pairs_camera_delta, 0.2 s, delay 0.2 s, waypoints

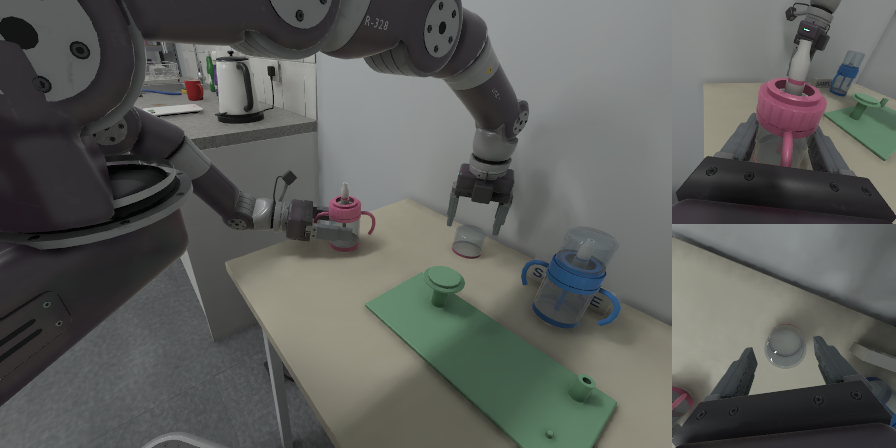R 291 -3 654, 6 79 61, 91 20 -35, 80. L 18 2 678, 98 13 14, 5 51 -86, 66. Base. Camera 399, 0 -86 -51

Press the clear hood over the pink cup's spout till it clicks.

R: position x=+0 y=+33 z=+19 rotation rx=+0.1 ry=-0.3 rz=-0.3 | L: position x=+0 y=+1 z=+1 rotation rx=-0.4 ry=-0.8 rz=-0.1 grip=-6 | base forward=+0 left=+0 turn_left=+0.0
